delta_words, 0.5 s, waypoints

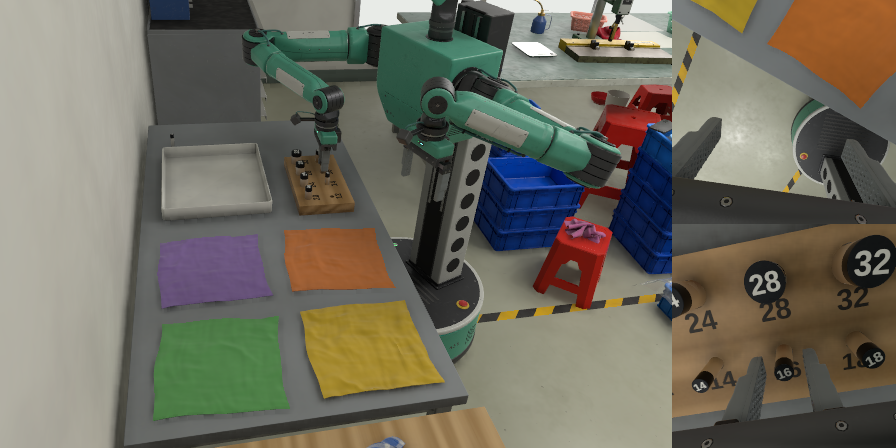R 17 875 1582, -2 100 0, -22 0 98, 34. L 241 680 1166, -1 100 1, -53 -1 85, 110. Base. Camera 938, 4 57 82, 100 -6 0

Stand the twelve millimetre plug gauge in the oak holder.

R left 1 up 7 tipaway 0 L right 0 tipaway 0 B500500500
